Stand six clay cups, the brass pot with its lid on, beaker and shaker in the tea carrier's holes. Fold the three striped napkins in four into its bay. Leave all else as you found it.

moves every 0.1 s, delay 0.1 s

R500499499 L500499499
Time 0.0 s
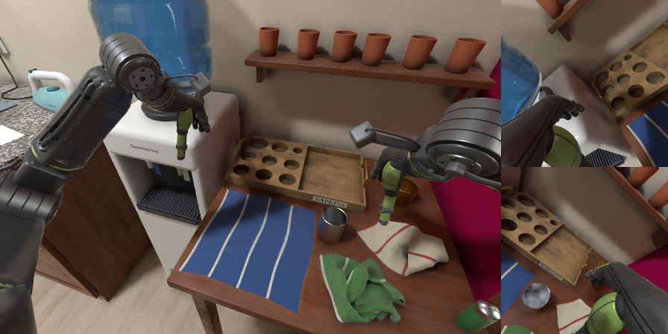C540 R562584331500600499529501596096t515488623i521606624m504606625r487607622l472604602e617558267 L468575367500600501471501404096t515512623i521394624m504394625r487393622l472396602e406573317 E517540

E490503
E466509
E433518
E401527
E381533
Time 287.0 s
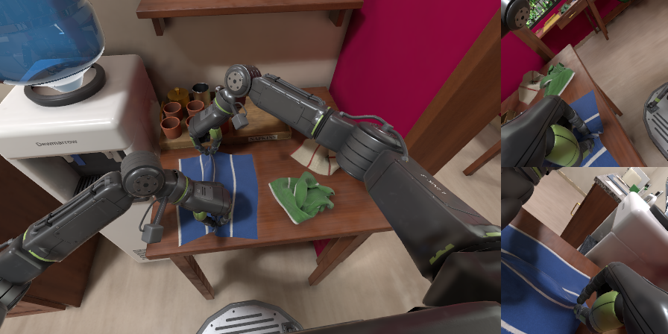C552 R471623360501600499401500487000t517538623i518553624m506545563r490543556l478542551e553579321 L481631313500600500401500487000t515462623i517447623m506455563r490457556l478458551e397602270 E492552

L500501499t502484494i503513494
R500498499 L499498498
R500497499 L498493498i502514494
R500495499 L497486498
R500493499 L497481498
R500491499501500501500 L496477498
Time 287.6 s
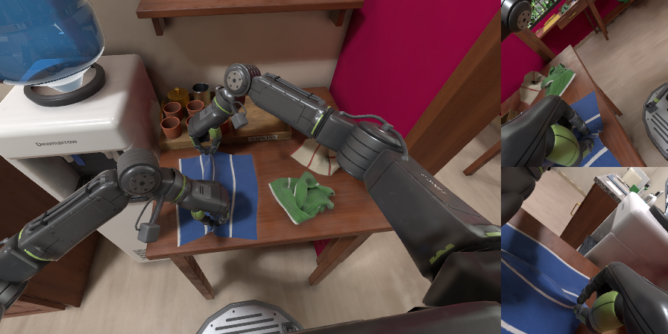C552 R471622360501600499401501487000t517538623i518553624m506545563r490543556l478542551e553578321 L479627312500600500401500487000t515462623i517447624m506455563r490457556l478458551e396600271 E492552

R499489499 L495475498
R498486499 L495475498
R496482499 L495476498
R495479498 L494476499
R494477498 L493475498
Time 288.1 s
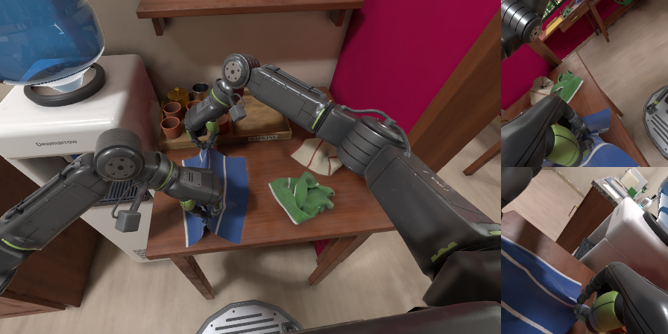C552 R469615360500600500401500487000t517538623i518553624m506545563r490543556l478542551e552575322 L476615311500600500401500487000t515462623i517447624m506455563r490457556l478458551e393594274 E492552

R493476498 L493475498
R494476498 L494476499
R494476498 L494476499
R494478498e493485503 L494477498
R495480498 L494480498
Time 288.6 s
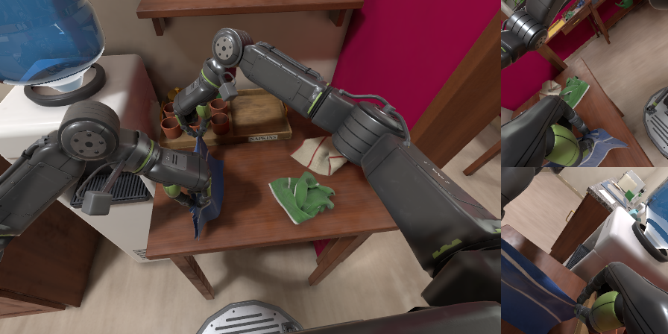C552 R465603360500600500401500487000t517538623i518553624m506545563r490543556l478542551e548568323 L472602311500600500401500487000t515462623i517447624m506455563r490457556l478458551e391588276 E492552

R496484498 L496484499
R498489498 L498489499
R500493499 L500494499
L501497499
hold
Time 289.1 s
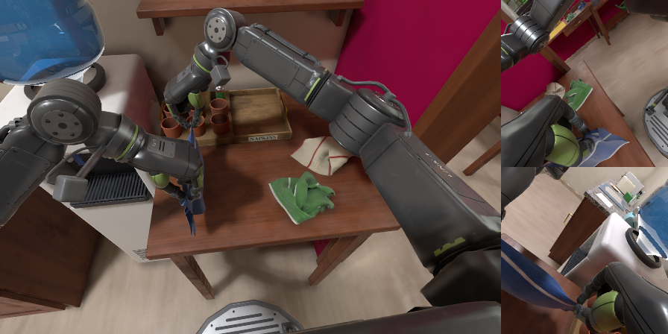C552 R463597359500600500401500487000t517538623i518553624m506545563r490543556l478542551e547565324 L470596311500600500401500487000t515462623i517447624m506455563r490457556l478458551e391585277 E492552

R501499499
hold
hold
hold
hold
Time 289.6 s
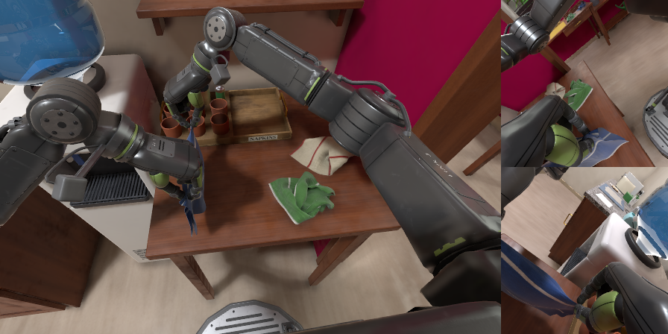C552 R463597359500600500401500487000t517538623i518553624m506545563r490543556l478542551e547565324 L470596311500600500401500487000t515462623i517447624m506455563r490457556l478458551e391585277 E492552

hold
hold
R503501499500501501500 L502501499499500501500
R504504499500501502500 L504504500499500503500
R507509500500500504500 L507508500500500504500
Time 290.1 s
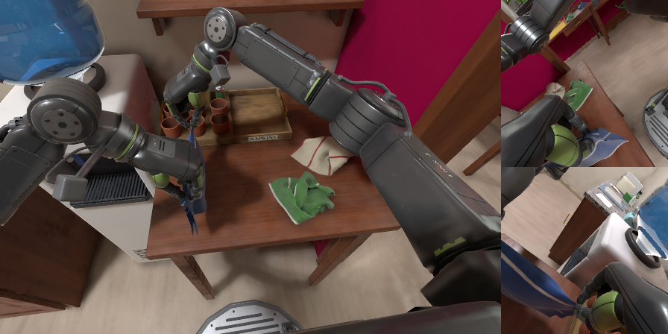C552 R464598359499600500401499488000t517538623i518553624m506545563r490543556l478542551e548566324 L471597311498600499401498487000t515462623i517447624m506455563r490457556l478458551e392585278 E492552

R510512501499500506500 L509512500500500506500
R513516501499500507500 L512515500499501507500
R515516501499500508500 L515517501499500508500
R518516501499500508500 L517516501499500509500
R519515501499500508500 L518515501499500509500
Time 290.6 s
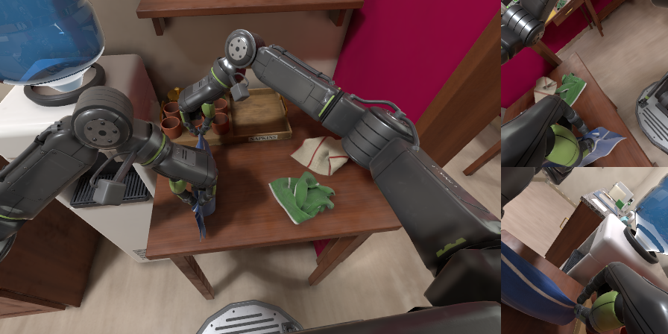C552 R469605360487599498402487488000t517538623i518553624m506545563r490543556l478542551e558576321 L476604311487599498402487487000t515462623i517447624m506455563r490457556l478458551e399587285 E492552

R520515501499500509500 L519514502499500508500
R520515501499500509500 L520515501499500508500
R519515502499499508500 L520514501499500508500
R519514502499499508500 L519514501500500508500
R519514502499500508500 L519514502500500508500
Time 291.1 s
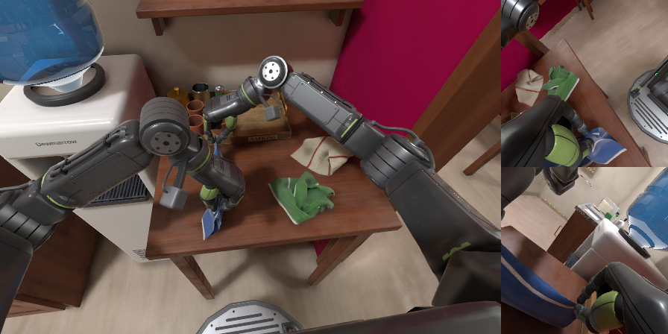C552 R478614361472596496405472488000t517539623i518553624m506545563r490543556l478542551e567586316 L485613312471596496405471488000t515462623i517447624m506455563r490457556l478458551e411588293 E492552

R519514501499500508500 L519515502499501508500
R520515501499500508500 L520515501499500508500
R519515501499500508500e511511490 L519514501499500508500e524495512
R518514501499500508500t500517494 L518514501500500507500e522489513
R517513502499500507500 L517514501500500507500e522492510
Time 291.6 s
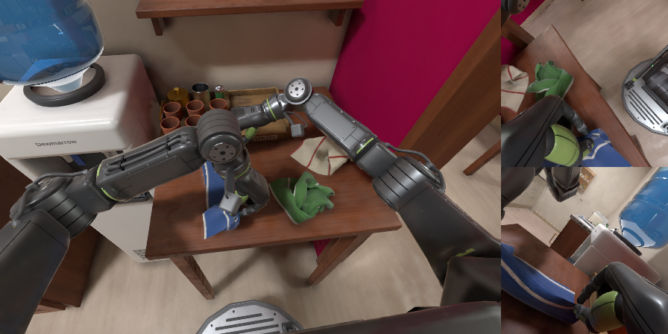C552 R488622362458590495410457489000t517539623i518553624m506545563r490543556l478542551e574593310 L495621314457590494411457489000t515462623i517447624m506455563r490457556l478458551e425586300 E492552

R516513501499500505500 L516512501499500505500e522498506
R514510501500500504500i501484493 L514510501500500503500
R511508500t500517493 L510508500500500502500
R507506500500500501500 L507506500
R504503499i503483493 L505504500
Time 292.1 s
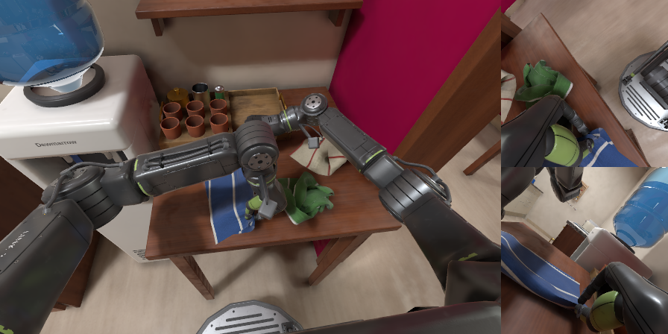C552 R496628363450587494414450489000t516539623i516553624m506545563r490543556l478542551e576597307 L502627314450586493414449489000t515462623i517447624m506455563r490457556l478458551e433586301 E492552

R502502499 L503502500
R501500499 L501500499
R500499499t501518493
Ri502483492
hold
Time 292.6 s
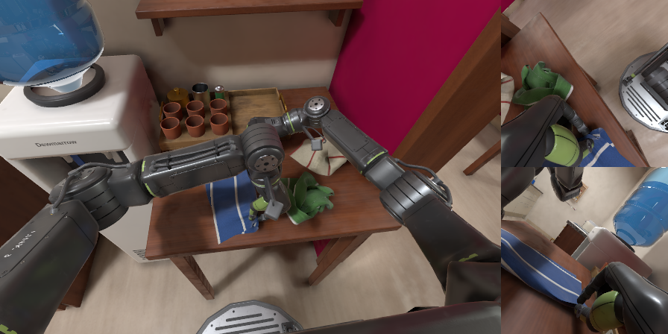C552 R497629364450587494414450489000t516539624i518553625m506545563r490543556l478542551e576597307 L504628315450586493414450489000t515462623i517447624m506455563r490457556l478458551e434586301 E492552

hold
hold
R498499499i500482492 L498499499
hold
hold
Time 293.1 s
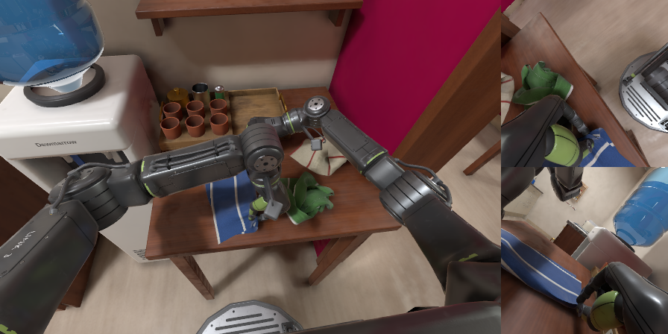C552 R497629364450587494414450489000t512542623i516553625m506545563r490543556l478542551e576597307 L503628315450586493414450489000t515462623i517447624m506455563r490457556l478458551e434586301 E492552

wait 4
Rt504511496i502487494m500500502r500499502l501499501
R499498498t503500500i500498499m500499504r501497504l501498505
Rt503493501i499505500m500497508r500498508l501498507 L499498499t502489497i502509497m500500502r500501502l500501501
Rt502492502i499508502m500499508 Lt501498500i500501500m500501504r500501504l501501503
Ri499506501m500500506r500500504l500499504 Lt500504501i499494501m500501509r500504507l501502507
Rt500495501i499506501m500501503r500500502 Lt500508501i498490501m500501505r500502508
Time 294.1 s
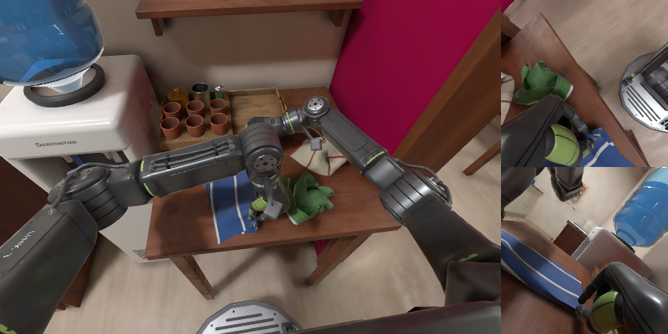C552 R497629363450587494414450489000t515536624i516558625m507543572r490540564l479539558e576597307 L503628315450586493414450489000t515462623i517447624m506456566r490458559l479460553e434586301 E492552

Rm500500502 L500499499t500508501i498489501r500501505
R500498499r500500501 Lt500505501i499495501m500500502r500499503l500500502
Lt500501500
Lm500500502r500500501l500500501
Lm500500502
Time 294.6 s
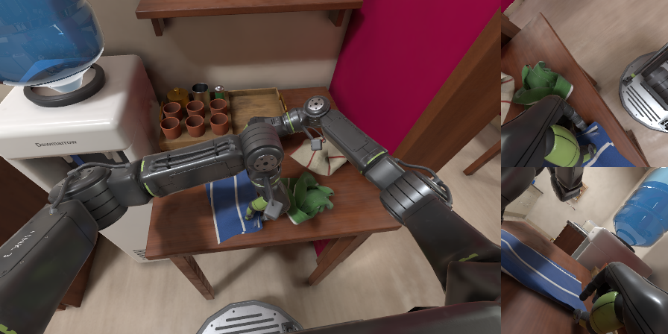C552 R497629363450587494414450489006t515532625i515562626m507543574r490540566l478539560e576597307 L503628315450586493414450489008t515469624i515437626m506456572r490460566l479461559e434586302 E492552

Rt501497500i500503500 L500498499t500503500i500498500
R501496500 L501496499t500503500m500500502
R503493500t500496500i500504500 L502493500t500505500i500496500
R504488499499501499500t500497500 L503489501501499499500t500503500
R505485498499502498500t500496500i500504500 L503485501501498498500t500503500i500496500
R505484497498503496500 L499484501502496496500t500502500
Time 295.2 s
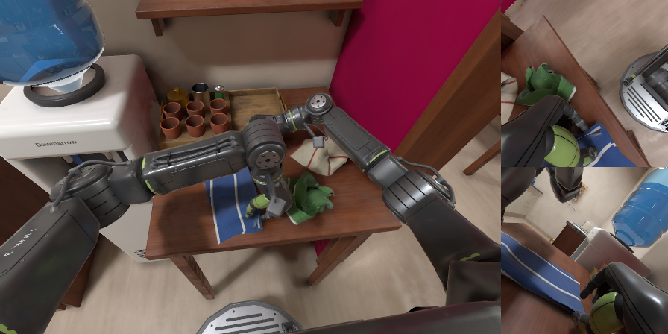C552 R498626364451587494414451490012t515527625i515566626m507543574r490540566l479539560e578595307 L505625315451587493414451488014t515474624i515433626m506456575r490460566l479461559e435584302 E492552

R503485495496505494500 L494485503503494494500t500502500
R500488493494508491500 L487488504504491491500
R497490492493509490500t500499500i500501500 L482491504504489490500t500502500i499499500
R496491492493510489500 L480492504504488490500t500501500
R497492492493510489500t500498500i500501500 L480492504505488489500i500498500
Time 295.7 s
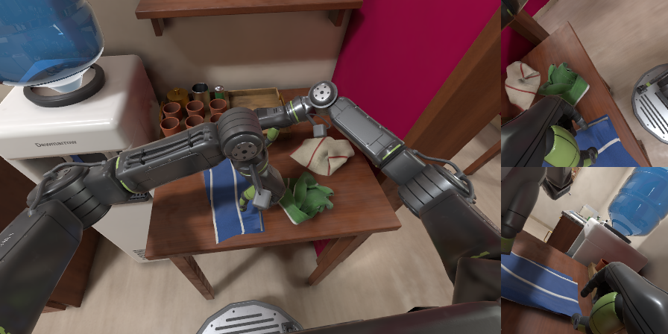C552 R499619361463592490407463506016t515525625i515569626m507543574r490540566l479539560e584591308 L500619318465593492411464472018t515476624i515431626m506456575r490460566l479461559e423586299 E492552

R497493492492510489500 L480492504505489489500t500501500i500499500
R497493491492510489500i499502500 L480492504505489489500i500499500
R496492492493510489500 L481493504504488489500
R496492492493510489500t500499500e500484508 L481493504504488489500t501501500i500499500
R496493491493511490500 L481493505504488490500
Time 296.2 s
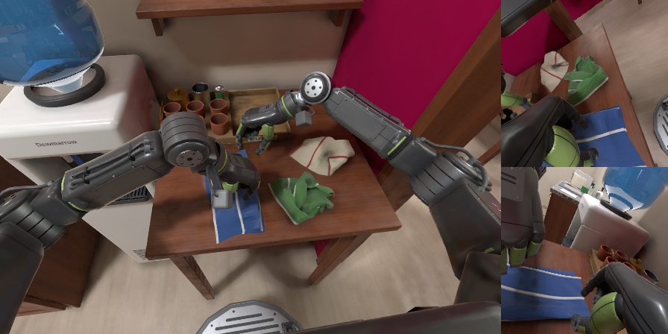C552 R499616357480597483405486527019t515523625i515571626m507543574r490540566l479539560e586584311 L491615320487599495414486450020t515477624i515429626m506456575r490460566l479461559e406590289 E492552

R497494490494511491500t500498500 L482494506503488491500t500501500i500499500
R498495487496512494500t500499500 L485496507501487492500t500501500
R499496485497514496500t500499500i500501500 L488497508500486493500t500501500i500499500
R500498484499515497500 L490498510498485494500
R499499483500515499500t500499500i500502500 L491499511497485495500t500501500i500499500
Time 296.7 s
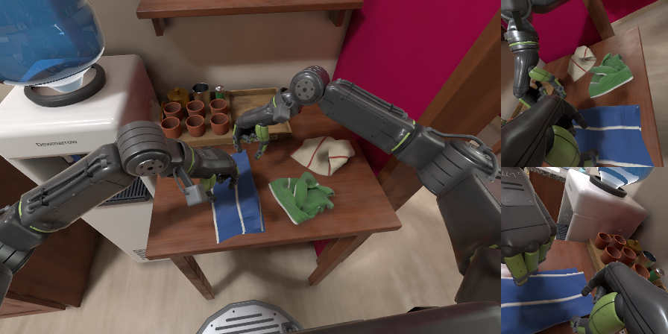C552 R498614351488597478413500549021t515522625i515571626m507543574r490540566l479539560e589580311 L483613325504600497428501431022t515478624i515428626m506456575r490460566l479461559e398593280 E492552

R499499482501515500500 L491500511497484496500
R499500482501515499500t500498500 L491500511496484496500t500501500i500499500
R499500482500516499500 L491500511496485495500
R498499482500515500500 L491499510497485495500t500501500
R498499484501514500500 L492499509497486496500
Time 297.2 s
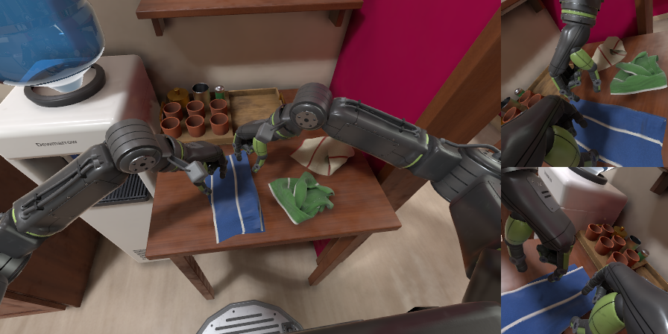C552 R497614342484597483430501572023t515520625i515573626m507543574r490540566l479539560e594582307 L479613331515599493451501413023t515479624i515427626m506456575r490460566l479461559e397595278 E492552

R499499486501512500500 L493499508497488497500
R499499489500509500500 L496499505498492498500
R500499493500505499500 L497499503499495498500
R500499496500502499500
hold
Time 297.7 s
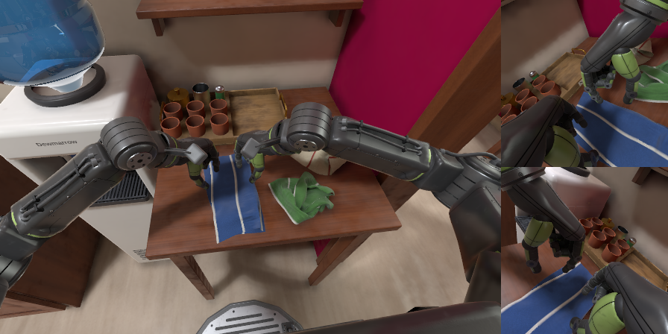C552 R497614336482597487443500582023t515520625i515573626m507543574r490540566l479539560e593584307 L476613335521597492466499406024t515480624i515427626m506456575r490460566l479461559e398596277 E492552

hold
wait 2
L501499499
R501500499
hold
hold
